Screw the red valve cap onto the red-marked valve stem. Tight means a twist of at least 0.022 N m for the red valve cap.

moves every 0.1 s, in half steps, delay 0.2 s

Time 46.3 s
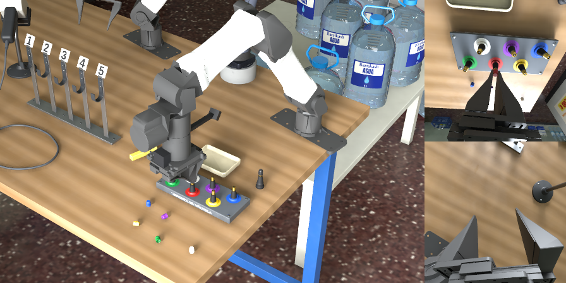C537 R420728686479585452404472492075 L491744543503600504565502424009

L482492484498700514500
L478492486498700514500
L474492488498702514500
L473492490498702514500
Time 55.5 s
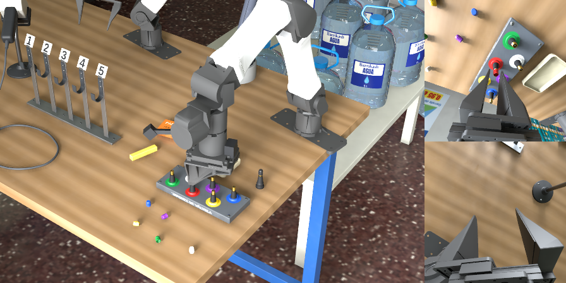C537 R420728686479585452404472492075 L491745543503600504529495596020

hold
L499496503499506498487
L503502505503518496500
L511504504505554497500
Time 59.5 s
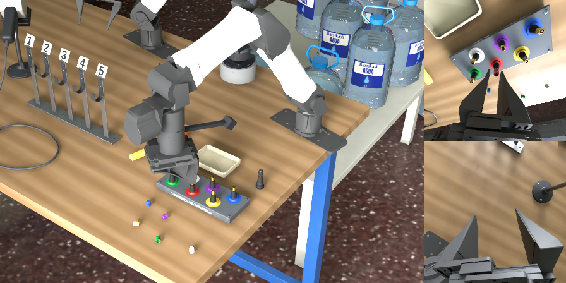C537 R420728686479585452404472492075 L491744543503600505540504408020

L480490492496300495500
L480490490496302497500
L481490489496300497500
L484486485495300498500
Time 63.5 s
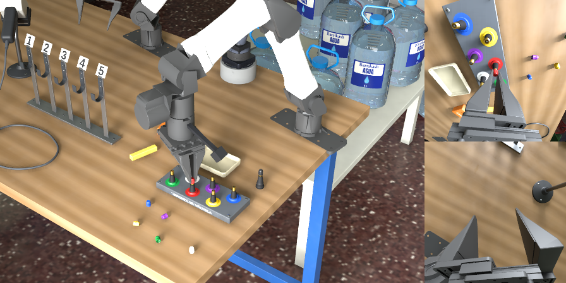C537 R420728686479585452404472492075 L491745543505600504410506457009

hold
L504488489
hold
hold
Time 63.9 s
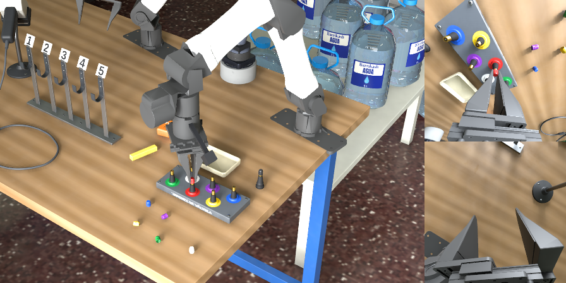C537 R420728686479585452404472492075 L491745543505600504403506475009

L504488489495500504511
L503488492495494504500
L500496504501460502500
L499504516504420498500
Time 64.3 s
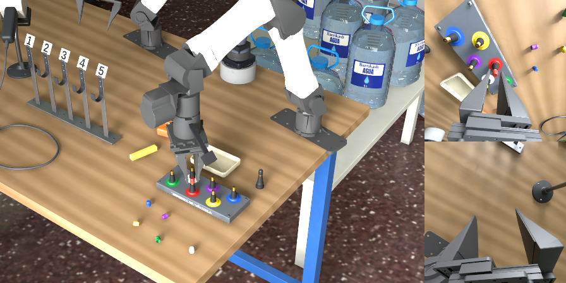C537 R420728686479585452404472492075 L492745542505600504403506476020

L499506521502382495500
L499506521500358491500
L503508516501342488500
L510506517500336487500
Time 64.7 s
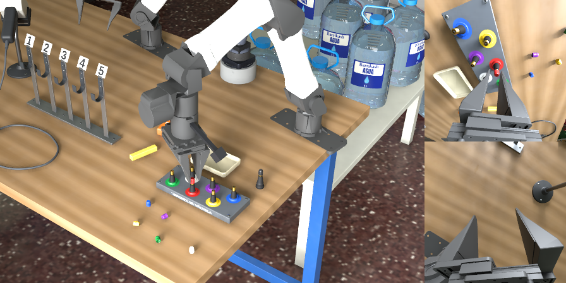C537 R420728686479585452404472492075 L492744543503600505413505451020

L512502512495334485500
L513500505492338484500
L514502498491362486500
L514504491492394488500
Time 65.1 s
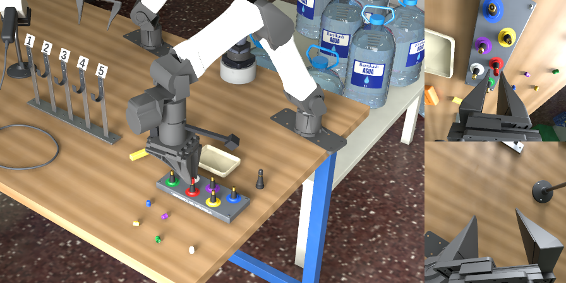C537 R420728686479585452404472492075 L491745543504600505462506408020

L511506490496436491500
L506506490497470493500
hold
L506506493500496496500
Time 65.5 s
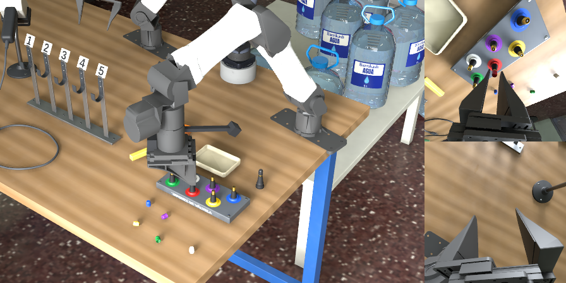C537 R420728686479585452404472492075 L492744542504600504507504400020

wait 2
L497498499497506499486
L492490502495520503500
L488490497494550505500
L487490491494584505500
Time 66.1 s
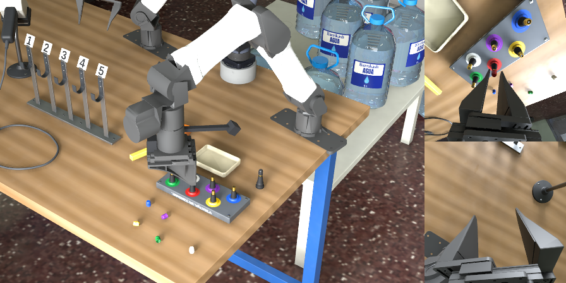C537 R420728686479585452404472492075 L492744542504600504509504401011

L485490487494616507500
L482490486497638508500
L481490487497654508500
L479490488500662509500
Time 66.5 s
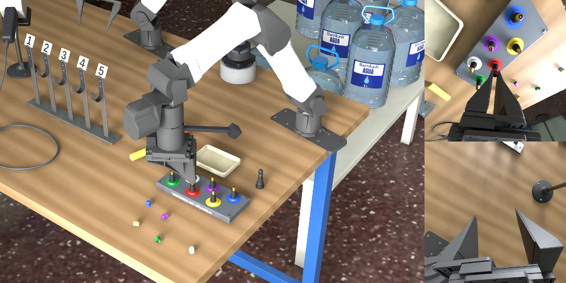C537 R420728686479585452404472492075 L491744543505600503487504401009

L482490484500664509500
L486490484500660509500
L491490486500630509500
L498490490497596508500
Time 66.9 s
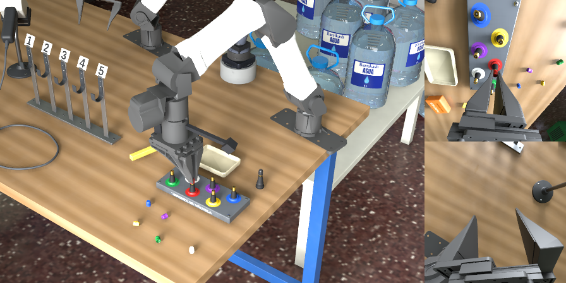C537 R420728686479585452404472492075 L491745543505600503431506428009

L499488494498558505500
L502488495498530505500
hold
hold
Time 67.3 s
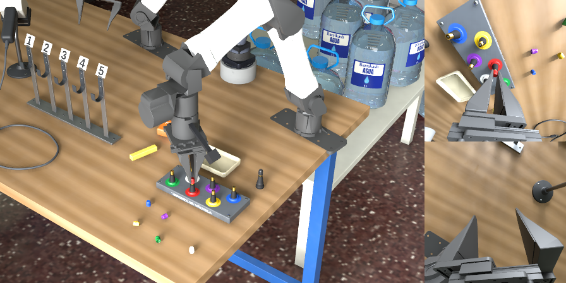C537 R420728686479585452404472492075 L492745542505600503405505470009

hold
L500500500500498500500
hold
hold
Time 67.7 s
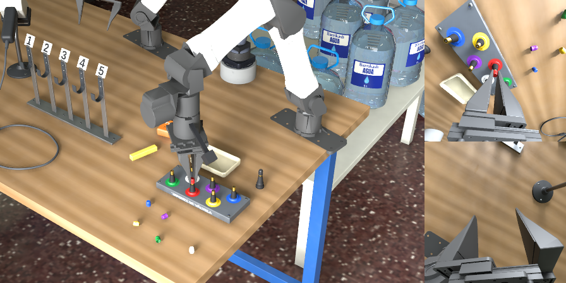C537 R420728686479585452404472492075 L492745542505600503403506475009

hold
hold
L503494496498500501511
L503490496497494504500
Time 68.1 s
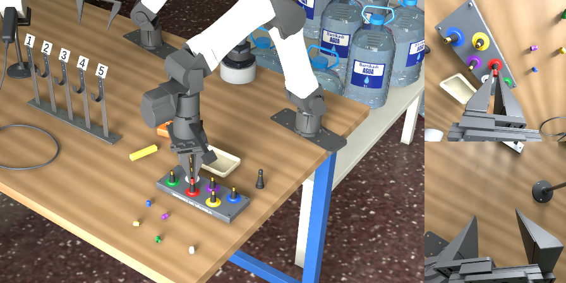C537 R420728686479585452404472492075 L491745542505600503403506475009

L500496509501460502500
L498504523505418497500
L502504523504376494500
L504506518503346492500
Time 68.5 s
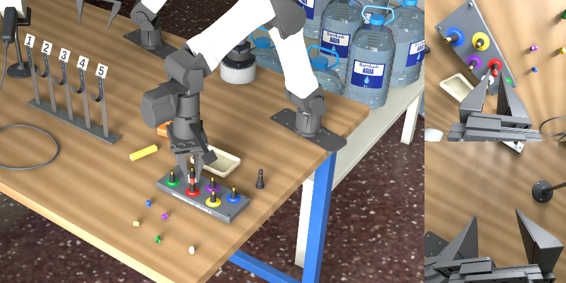C537 R420728686479585452404472492075 L492745542505600503404506473020

L506508517501332488500
L508508521500326487500
L506504522498324486500
L502502519498324486500
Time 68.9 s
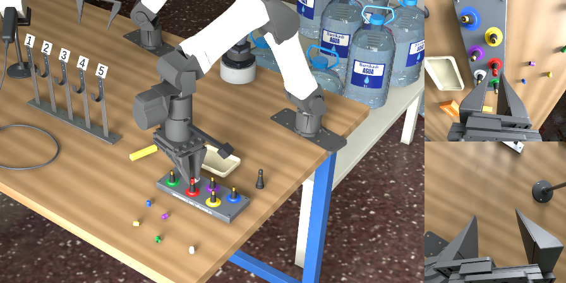C537 R420728686479585452404472492075 L491745543504600505430506429020

L500502513498322486500
L498502510498322487500
L495504509498320487500
L494504505497320488500
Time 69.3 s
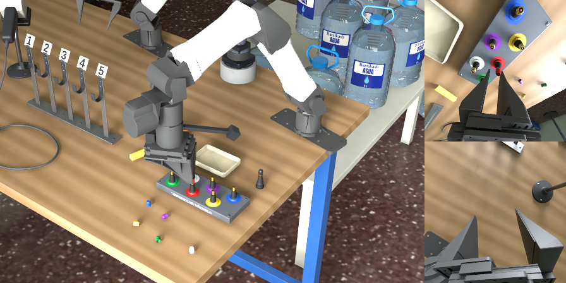C537 R420728686479585452404472492075 L491745544504600505495505400020

L493498499494320492500
L493492490488326494500
L496492486487354495500
L500492487489388496500
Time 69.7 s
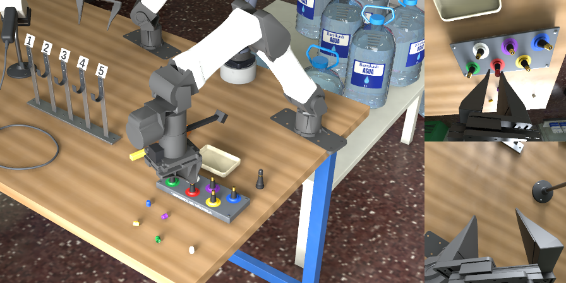C537 R420728686479585452404472492075 L491744544503600505564502423020

L505490491490432498500
L508488494493468499500
hold
L505480491493496503500
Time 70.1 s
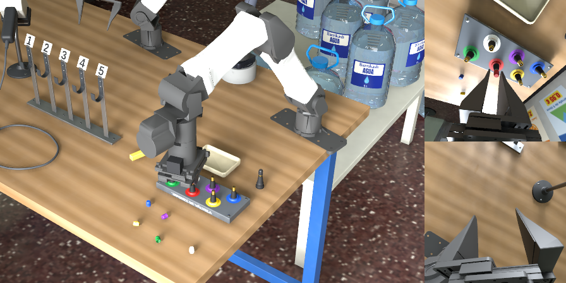C537 R420728686479585452404472492075 L491745543504600505595497470020

hold
hold
L503470488492500506500
L503464488492504506486
L498478492496508502500
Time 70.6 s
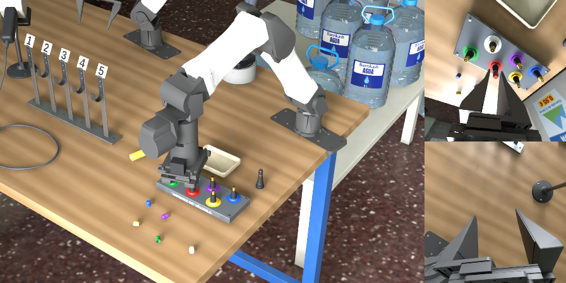C537 R420728686479585452404472492075 L491745543505600505596497474020

L495496498500518500500
L497500499502548499500
L502500495504584500500
L504500489505620502500
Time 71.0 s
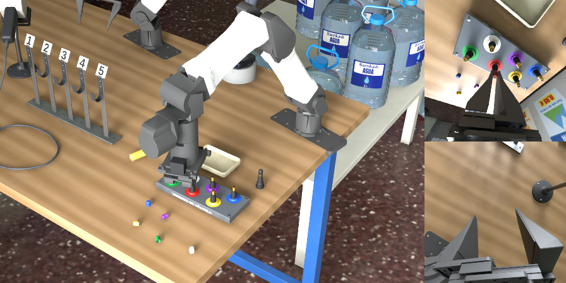C537 R420728686479585452404472492075 L491745543505600505596497472009

L505500487506646504500
L501490484502662508500
L497482479498670510500
L492480479496676511500
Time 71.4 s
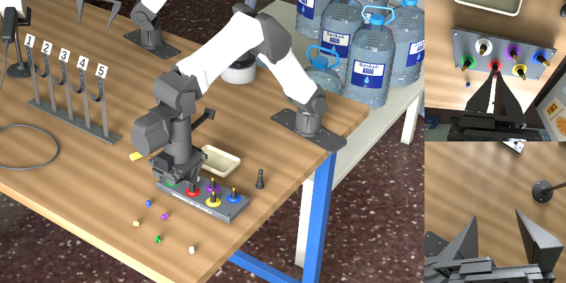C537 R420728686479585452404472492075 L491745543505600505575499434009

L488480479496678511500
L485480478497680512500
L482480480496680511500
L478480482496680511500
